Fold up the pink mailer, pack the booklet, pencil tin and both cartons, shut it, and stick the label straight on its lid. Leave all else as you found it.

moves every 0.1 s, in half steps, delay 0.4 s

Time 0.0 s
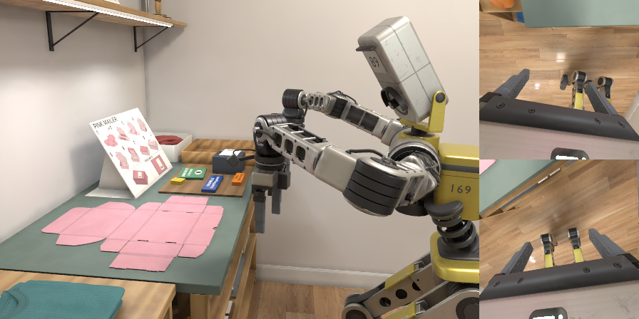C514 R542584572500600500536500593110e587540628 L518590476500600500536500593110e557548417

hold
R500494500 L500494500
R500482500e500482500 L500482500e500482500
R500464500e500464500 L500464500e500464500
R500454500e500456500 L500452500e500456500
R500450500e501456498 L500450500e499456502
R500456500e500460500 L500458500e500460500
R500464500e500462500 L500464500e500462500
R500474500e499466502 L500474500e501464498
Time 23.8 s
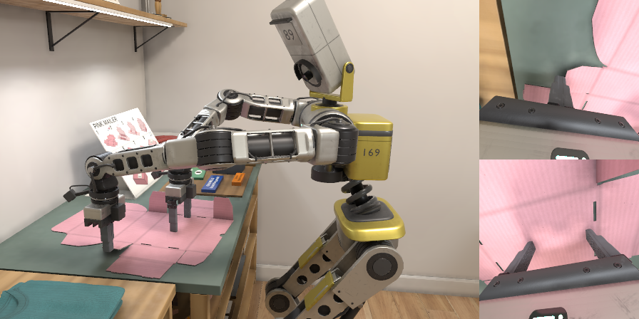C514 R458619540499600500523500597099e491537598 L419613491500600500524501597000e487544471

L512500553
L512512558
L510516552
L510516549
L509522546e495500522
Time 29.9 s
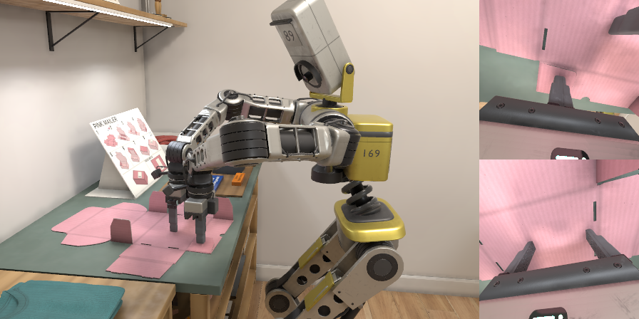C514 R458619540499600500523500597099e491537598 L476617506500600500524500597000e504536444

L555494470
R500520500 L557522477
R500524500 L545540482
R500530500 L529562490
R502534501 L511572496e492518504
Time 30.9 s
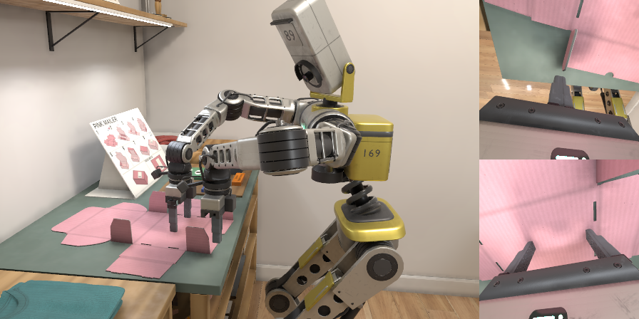C514 R458619540499600500523500597099e491537598 L487613492500600500524500597000e518537431

R503534500500498497500 L471474505
L467476507
L464476507
L458476507
R507534501 L457480509
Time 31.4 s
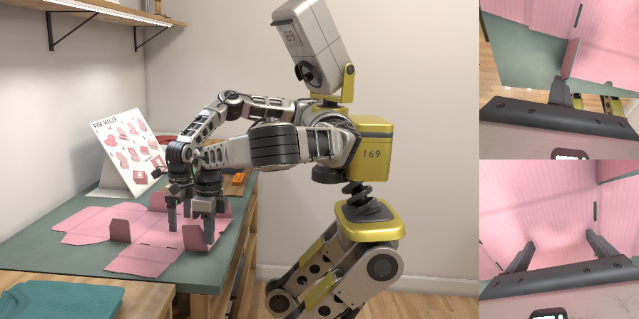C514 R457619540499600500525500597099e491538598 L481610493501600500524500597000e515535434

L453484511
L450488511
L451496510
L451506510
L453516511e473496527
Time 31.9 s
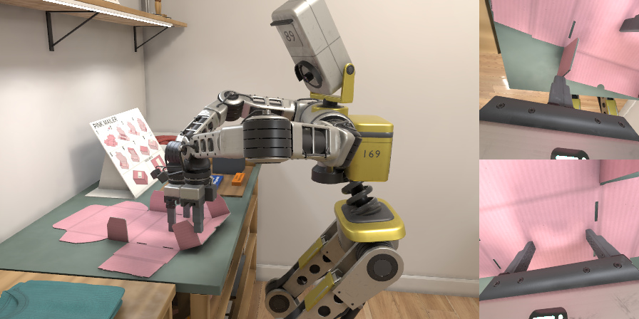C514 R457619540499600500525500597099e491538597 L474603495501600500524500597000e511532437

L457524509
L473524504
L490520500
hold
hold
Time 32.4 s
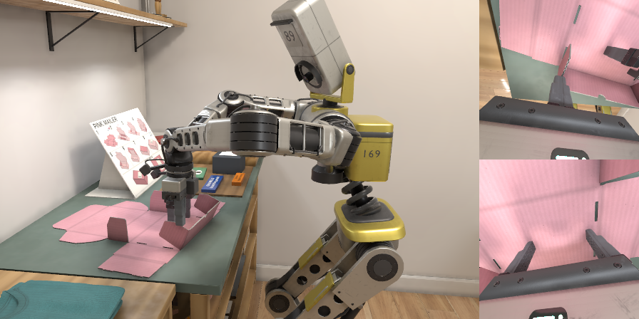C514 R457619540499600500525500597099e491538597 L462601499499600500524500597000e505531444

R502496501500492497500
R497456500500484497481
R494420495499464502500e505456507
R503410493499442502460e508448506 L507514495
R518418484500430500470
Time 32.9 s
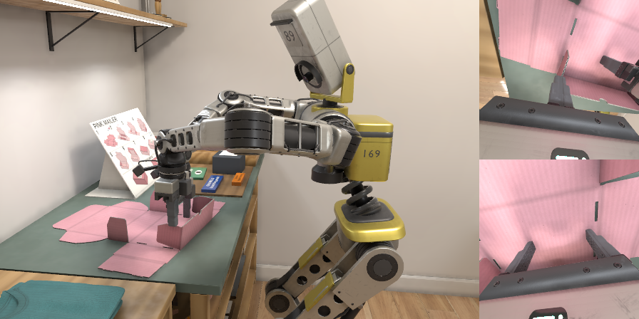C514 R457619540499600500524500597099e491538598 L459602499498600501524500597000e504531445

R531430474501424498491
R544456464501422498500
R552482460500422500500
R553502466500424500500e503496487
R546516475500424500500e500504487
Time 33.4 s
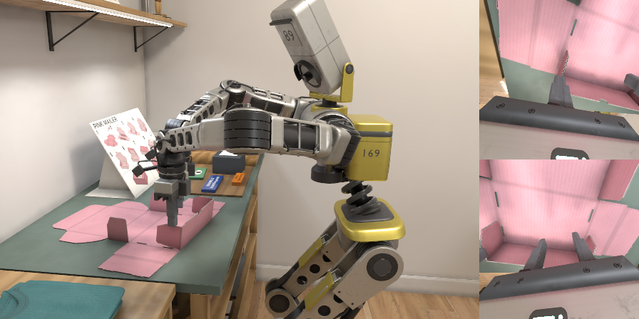C514 R459599538500600500477500597048e493527599 L459602499498600501524500597000e504531445

R528534484500428500500e495520493
R511552493501438498500e493534497
R501570498501456498500e492540494
R497580500500474500492
R494574501
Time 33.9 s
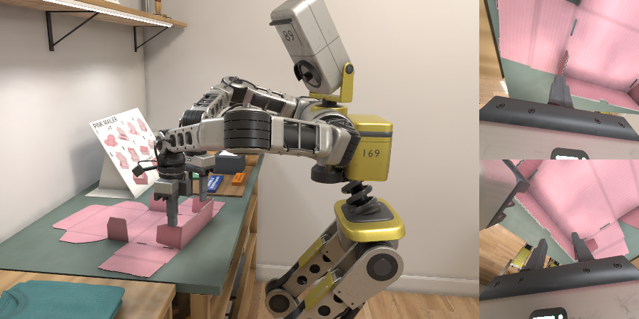C514 R472597529499600500417499556048e493528596 L459602499498600501524500597000e504531445

R494562501500498500482
R497540500
R500522500500500500478 L502512497498504496500
L493498497498526496500
L477478500500548497500
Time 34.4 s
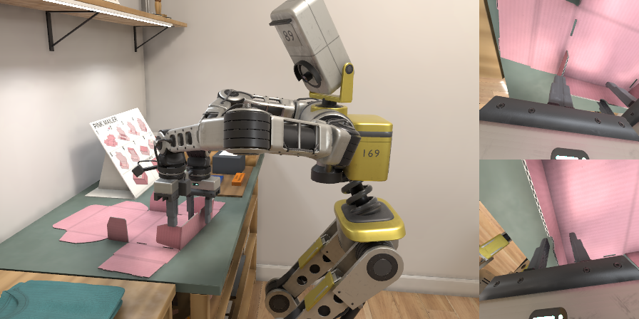C514 R472615529500600500405500530026e491539594 L459602499498600501524500597000e504531445

R499506502 L467470507500556500500
L463474508500558500510
L458484510498558499507
L454492512500558500522e477496532
L453496514500560500500e475502534
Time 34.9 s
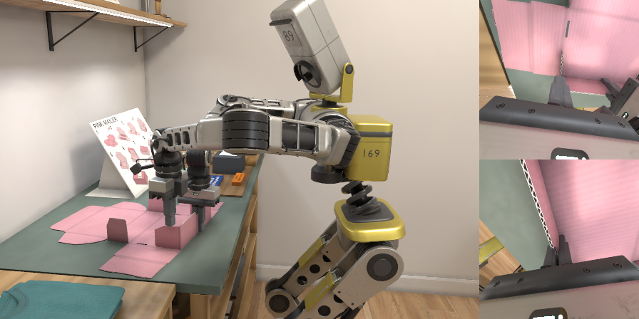C514 R472619529499600500404499529002e491540594 L455600499500600500547500588000e502531447

L452496512500560500530e475510534
L452500515500558500500e476510537
L452498515499558502518e476508540
L450498514500560503500e478506541
L450500514502558501518
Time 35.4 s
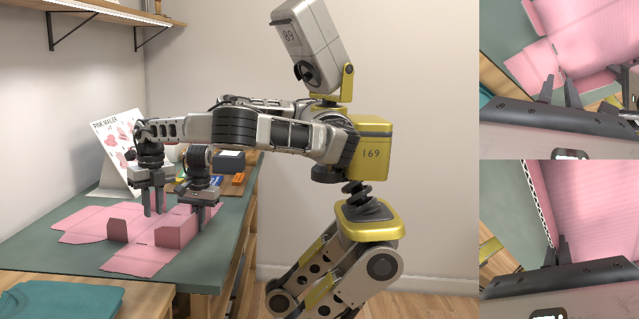C514 R472619529499600500404499529002e491540594 L444596503501600500587499550037e496532456

L450504514500556500500
L449508516500552500524
L452528515499538502500
L457552512499526502500
L471578507
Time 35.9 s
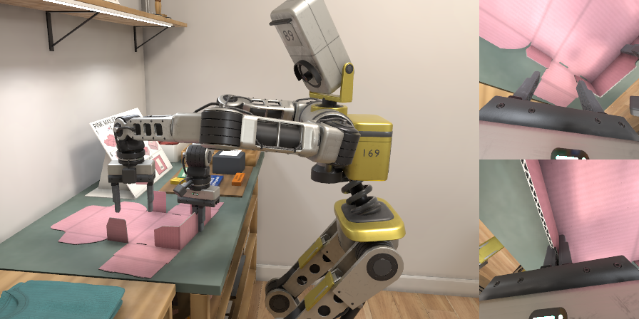C514 R472619529499600500404499529002e491540594 L430596507500600500600500496076e489535468

L483590505
L492560501
L497520500
hold
L498500499500502500500
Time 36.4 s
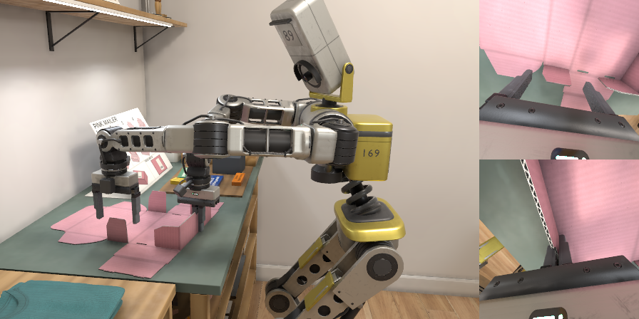C514 R472619529499600500404499529002e491540594 L420609510501600500595499470100e485547482

hold
hold
hold
L500502500
R500512500 L508502496500498500488
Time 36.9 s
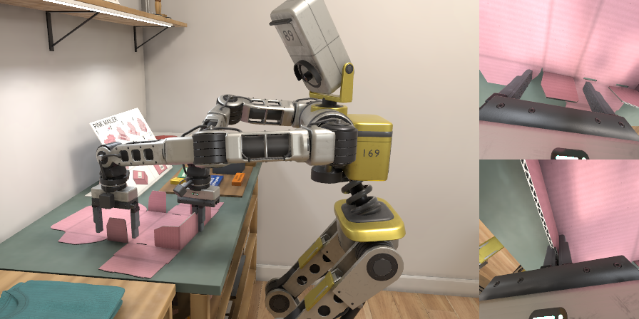C514 R472619529499600500404499529002e491540594 L419614510500600500595500470100e485548482

R500522500 L523502488500496500500e508484455
R500528500 L528496484e510480452
L522490489e510480465
L521486493e506486477
L521482493e509488476
L526482490499500494500e509482476
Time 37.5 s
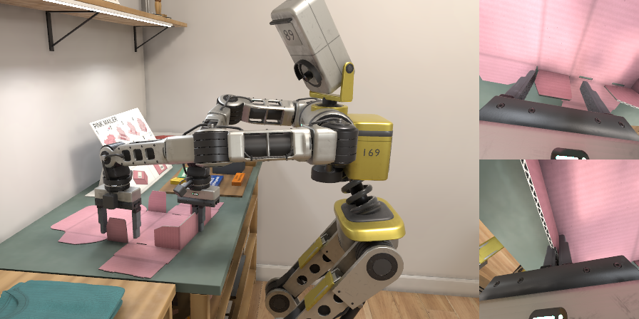C514 R472619529499600500404499529002e491540594 L423613509499600500596501471089e486545476

L530482488498500490500e507484482
L536482488496500486500
L538484487497500485500
L541488487497500485500
L544492487496500486500
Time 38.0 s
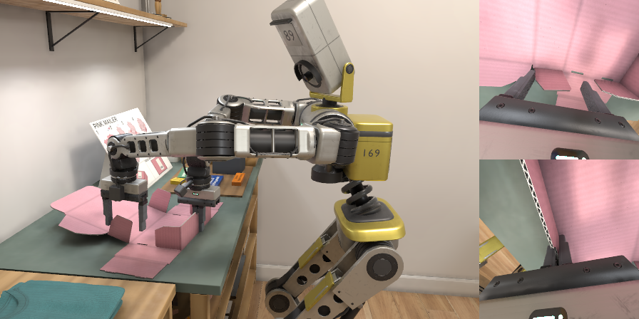C514 R472619529499600500404499528002e491541594 L427606507498600500596502472089e488540469

L544498487497500488493
L540506486
L536512488498500493490
L532518489
L525518492
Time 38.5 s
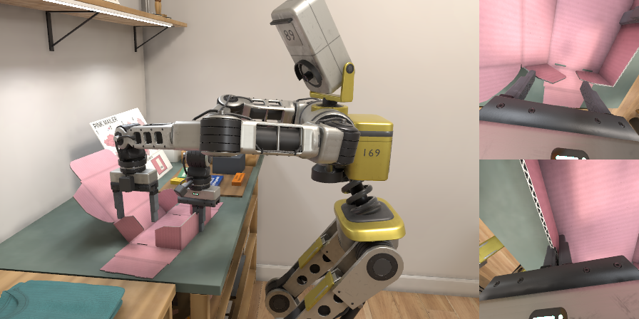C514 R472619529499600500404499528002e491541594 L437600504505600498596495472084e491537462

L519518492e505500491
L512518494500500497500e507496491
L504518495502500501500
L498520499503500505500
L496522499502500507500
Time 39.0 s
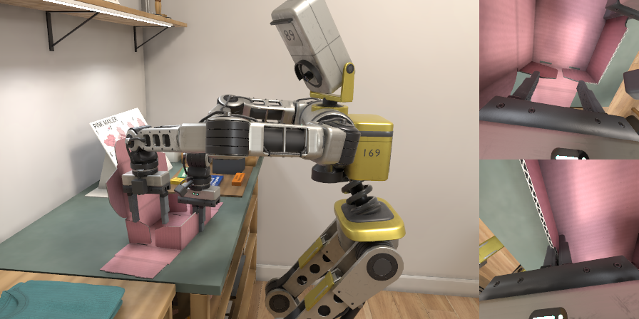C514 R472619529499600500404499528002e491541594 L445602502506600498596493472074e494537456

L497522498502500504500
L497522498
hold
hold
R497512500498504499528
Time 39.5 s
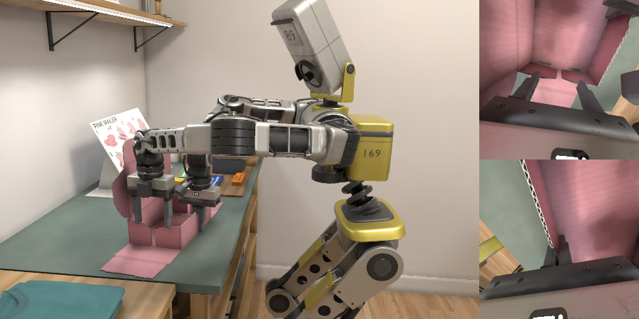C514 R472619529499600500404499528002e491541594 L445603502499600501596501472074e497536452

R497492500498508499500
R493446502500528500500e504460508 L500522497
R499406504500548500500e507434513
R502408522500556500500e507436529
R506428543500556500500e508446547
R512456571501556498500e509456572
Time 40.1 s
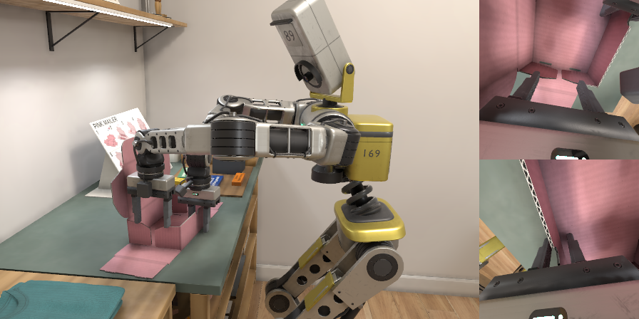C514 R472617529500600500406500533030e491538595 L445603502499600501596501472073e497536452

R516480592500556497500e513464590
R516496605498554499500e519470597
R515504609501554498500
R505512609501556498500
R494520610501556498492
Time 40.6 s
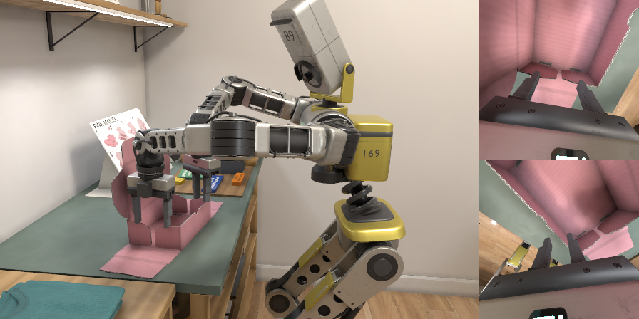C514 R475597541499600500435499576030e494523611 L445603502499600501596502472073e497536452

R485528608501556498500e533504583
R479534606501554498490e534508573
R478538601500552500500e533514565
R478546592500548500488e527524555
R483562569501534498500
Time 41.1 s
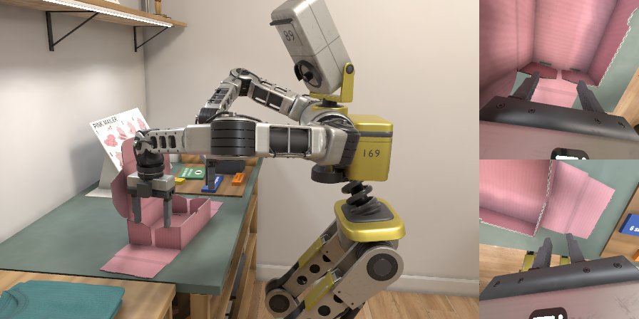C514 R477599571500600500483500598022e503521637 L445603502499600501596502472073e497536452

R489574545501522498500e501552524
R493550522e499542514
R496518505
R498502499502500501500
hold
